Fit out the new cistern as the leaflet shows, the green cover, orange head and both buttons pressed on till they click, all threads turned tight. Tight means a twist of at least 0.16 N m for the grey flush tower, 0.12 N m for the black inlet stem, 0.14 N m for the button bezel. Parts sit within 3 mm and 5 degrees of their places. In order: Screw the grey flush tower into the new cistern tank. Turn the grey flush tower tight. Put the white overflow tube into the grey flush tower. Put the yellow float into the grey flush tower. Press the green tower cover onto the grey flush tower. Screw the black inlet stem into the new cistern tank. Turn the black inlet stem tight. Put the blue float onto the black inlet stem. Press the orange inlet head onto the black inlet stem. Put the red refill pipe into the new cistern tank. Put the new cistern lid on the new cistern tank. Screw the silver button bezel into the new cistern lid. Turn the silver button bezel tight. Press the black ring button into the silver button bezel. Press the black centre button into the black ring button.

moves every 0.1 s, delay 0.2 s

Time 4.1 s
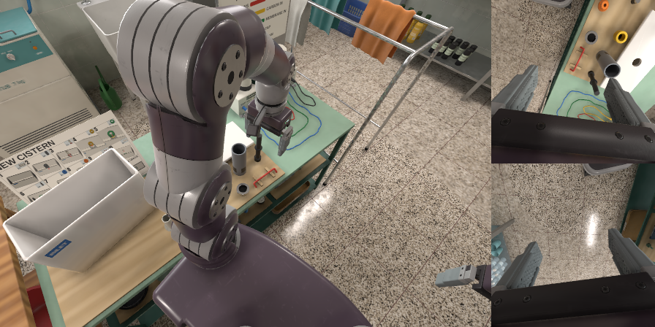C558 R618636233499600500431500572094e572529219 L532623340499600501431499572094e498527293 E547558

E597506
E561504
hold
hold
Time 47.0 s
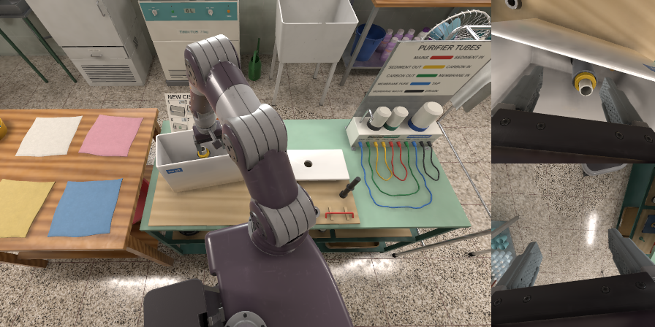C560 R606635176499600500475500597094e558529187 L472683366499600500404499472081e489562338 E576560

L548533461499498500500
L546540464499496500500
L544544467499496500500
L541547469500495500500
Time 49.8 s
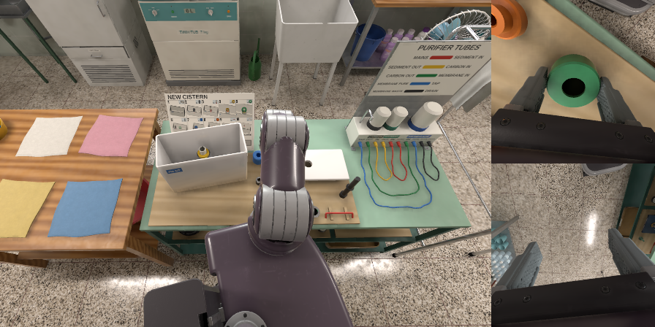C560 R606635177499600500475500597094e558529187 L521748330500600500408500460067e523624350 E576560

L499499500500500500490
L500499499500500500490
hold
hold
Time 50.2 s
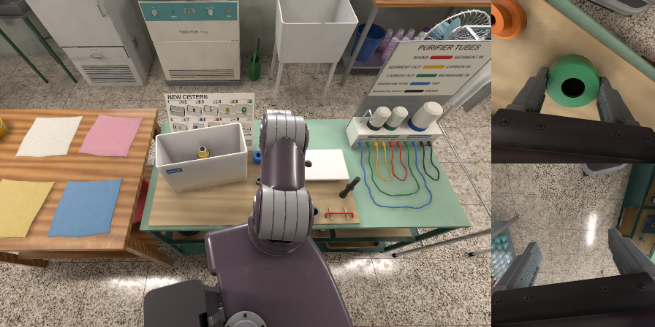C560 R606635177499600500475500597094e558529187 L521748330500600500408500460067e522624350 E576560

hold
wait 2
L499489500
L498477501
L494464503
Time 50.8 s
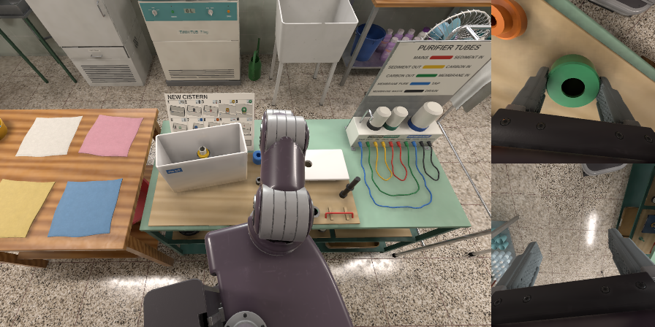C560 R606635176499600500475500597094e558529187 L521747330500600500408500460067e522622351 E576560

L488456505
L481452509500501500500
L476452511
L474454512
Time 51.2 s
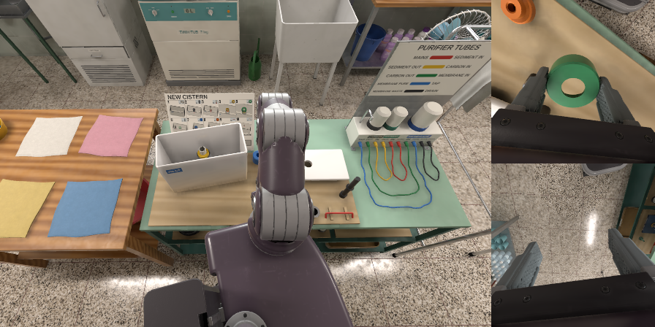C560 R606636177499600500475500597094e558529187 L516729333500600501408501461067e515605352 E576560

L473455514
L472456515499501501500
L471457515
L470457517
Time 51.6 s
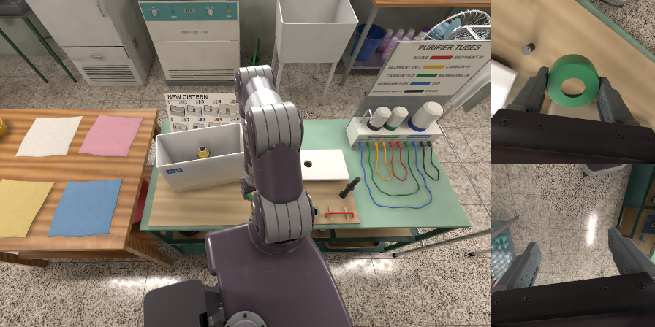C560 R606635177499600500475500597094e559529187 L505710339500600501408501461067e503584349 E576560

L469458518
L468460519
L468462520
L466465524500500500500
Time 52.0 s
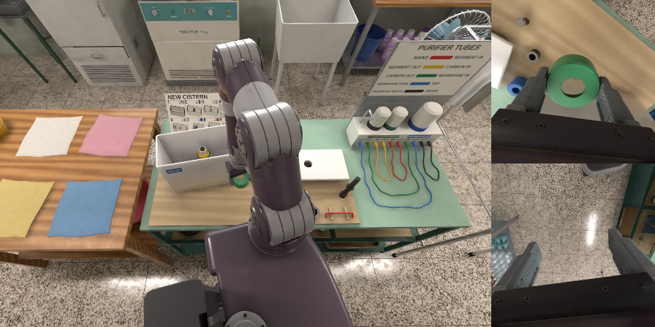C560 R606635177499600500475500597094e559529187 L492693346500600501408500462067e495566340 E576560

L464469527
L460473533
L458478538500499500500
L456486543500498500500
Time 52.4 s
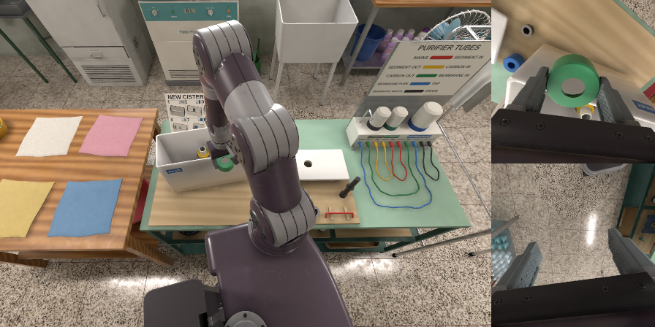C560 R606635177499600500475500597094e559529187 L476680358500600500408500462067e489558335 E576560

L456495544
L462505537501499501500
L471513529501499501500
L484518517501499501500
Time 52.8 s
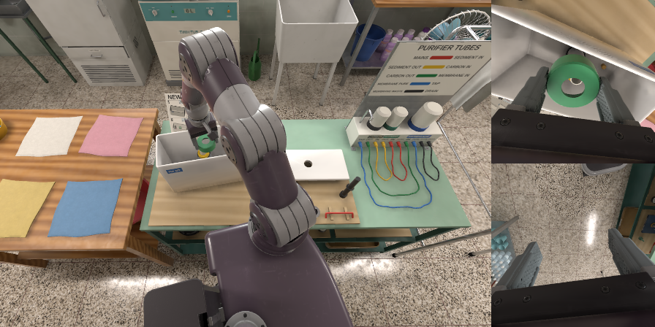C560 R606635176499600500475500597094e559529187 L458677375500600499409500460067e482565338 E576560

L494518508
L499511502
L501504499
hold
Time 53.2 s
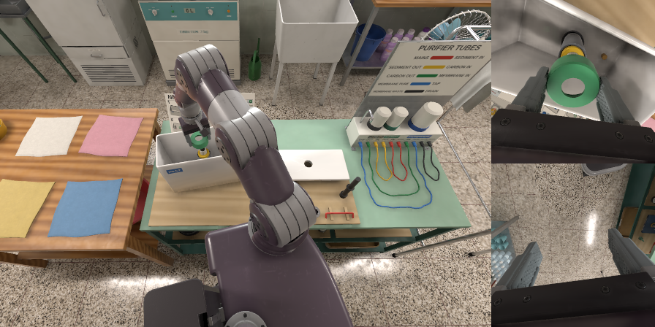C560 R606635176499600500475500597094e559529186 L453684379500600500409500459067e479574341 E576560

hold
L501507500
L501517500
L502526499
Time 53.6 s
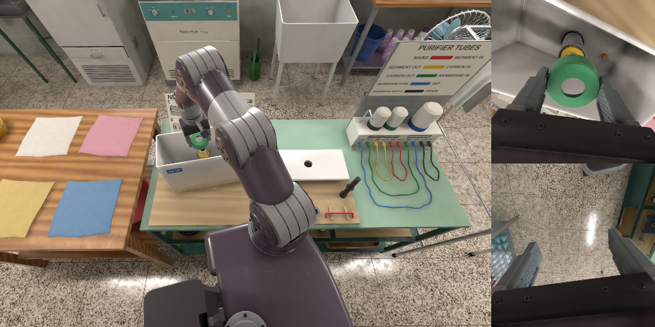C560 R606635177499600500475500597094e559529187 L453686380500600500409500459067e479575342 E576560

L502529499
L502527499
L501523499
L501519498
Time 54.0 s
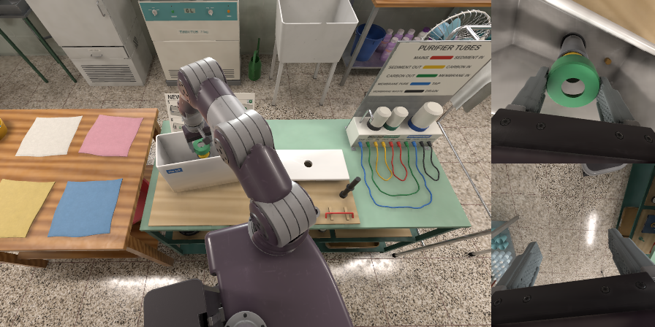C560 R606635176499600500475500597094e559529186 L454697379500600500409500459067e477584345 E576560

L501515499
L501514499
L501514499
L500512499
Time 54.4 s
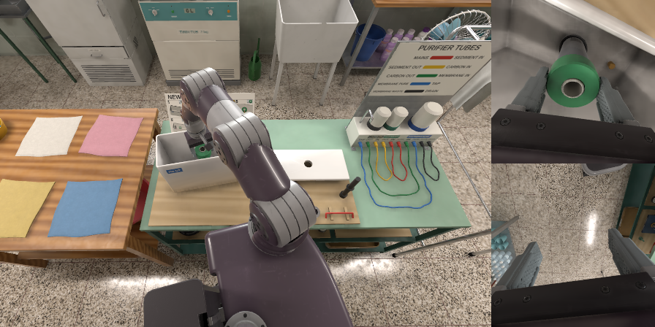C560 R606635176499600500475500597094e559529187 L454705379500600500409500459067e477591346 E576560

L501510499
L501510499
L501509499
L501504499
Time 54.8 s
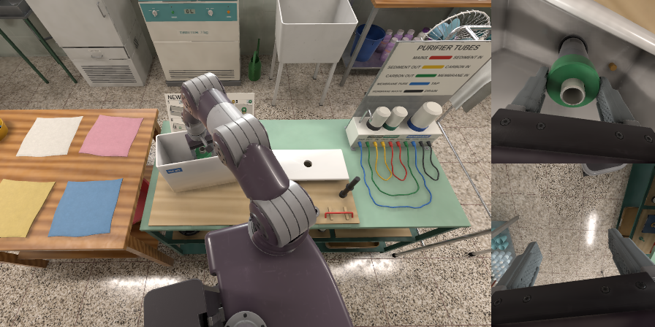C560 R606636177499600500475499597094e558529188 L453707381499600501409499459067e476593348 E576560

L501498499
L501497498
hold
hold
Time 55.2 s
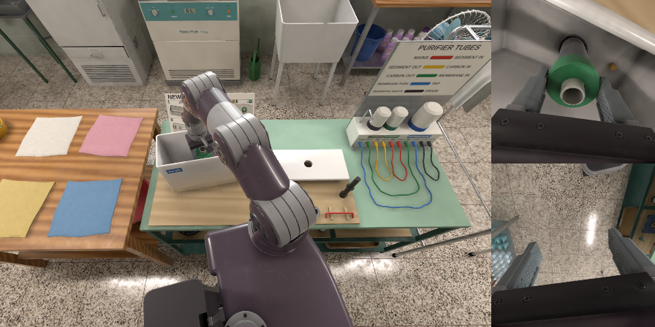C560 R606635176499600500475500597094e559529186 L454707379499600500409500459067e477592346 E576560

L501497499500500500510
hold
L501497498
hold
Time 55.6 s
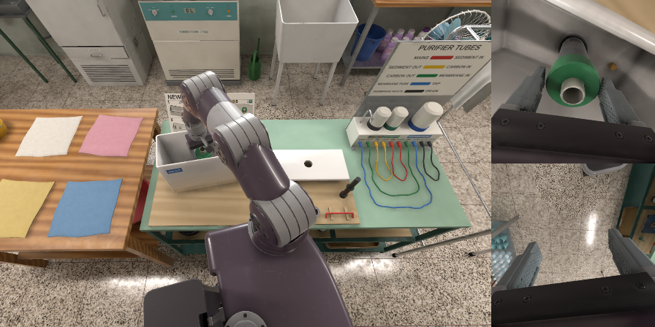C560 R606635176499600500475500597094e559529186 L454707379499600501409499459077e476592346 E576560

L501498499
L501489500
L502479499
L509469498
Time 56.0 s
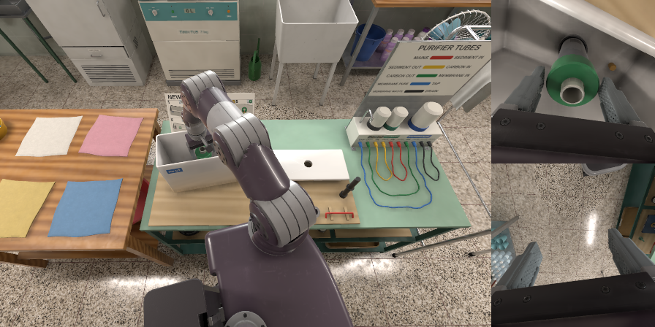C560 R606635176499600500475500597094e559529186 L454705379499600500409500459077e477590346 E576560

L519464496500500500497
L534464494500501500500
L549470492499502499495
L559475490
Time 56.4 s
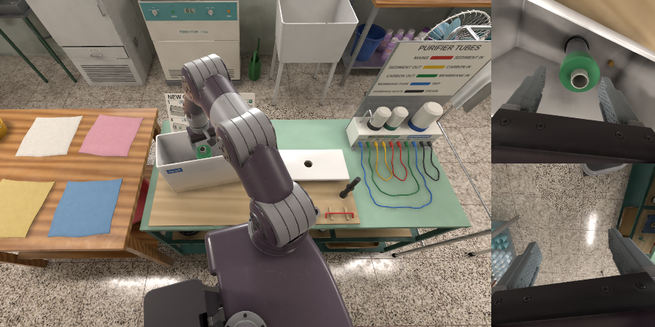C560 R606635176499600500475500597094e559529187 L459693379499600501409499459074e480580344 E576560

L562480489499501499495
L564484488
L565488487499500499494
L565492486
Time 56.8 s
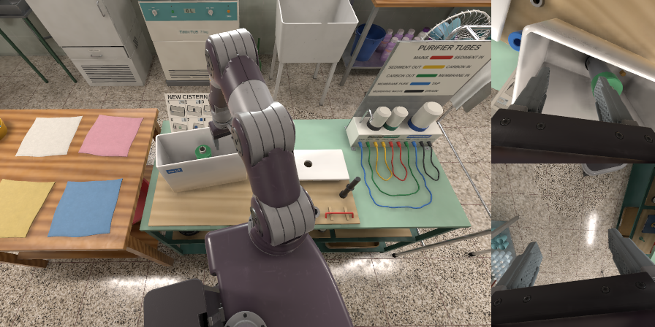C560 R606635177499600500475500597094e558529187 L486682375499600501408499461064e498563343 E576560

L565495487500500499495
L565498487
L566500486500499499496
L565502486
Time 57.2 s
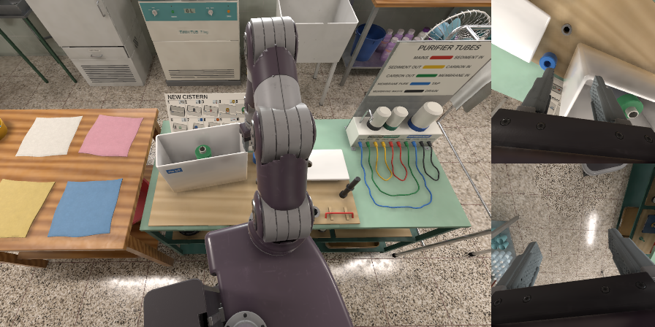C560 R606635177499600500475500597094e558529187 L514680371499600501408499461053e516559342 E576560

L565502486499499498497
L565502486
L565503486500499499500
L565504487500499499500
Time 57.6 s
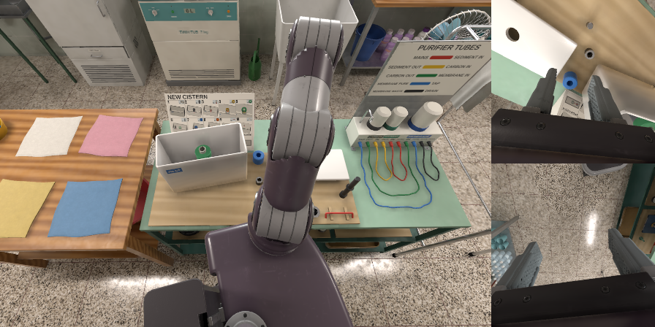C560 R606635177499600500475500597094e558529187 L537681366499600500409499459046e530559341 E576560

L565505486
L565506486500499498500
L564507486500498498500
L564508486499498499500
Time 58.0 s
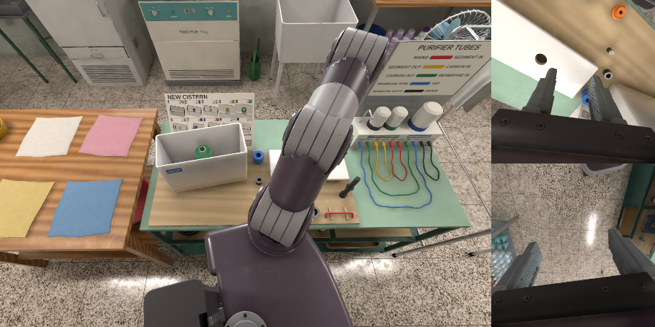C560 R606636177499600500475500597094e558529187 L568684361499600501409500458046e553563335 E576560

L564510486
L563513486
L561516487500499498500
L554520489
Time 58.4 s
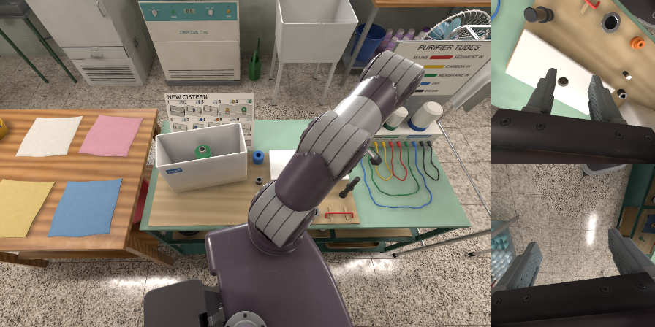C560 R606636177499600500475500597094e558529187 L595688356499600500410499456046e569572330 E576560

L544523490500499499500
L527522493
L513519497
L504512499
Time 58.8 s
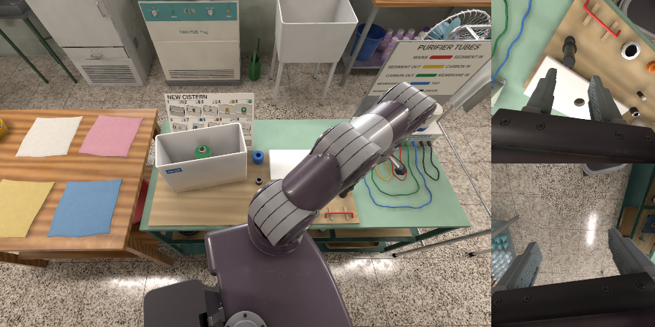C560 R605636177499600500475500597094e557529187 L612696353499600500411499455046e577582327 E576560

hold
hold
hold
hold
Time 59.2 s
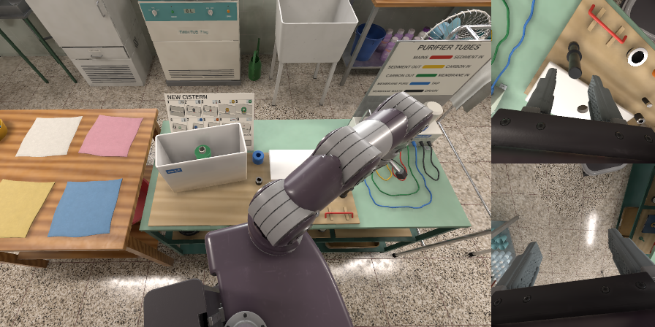C560 R605636176499600500475500597094e558529187 L614701352500600500411500455046e580588326 E576560

hold
hold
L498499499
hold
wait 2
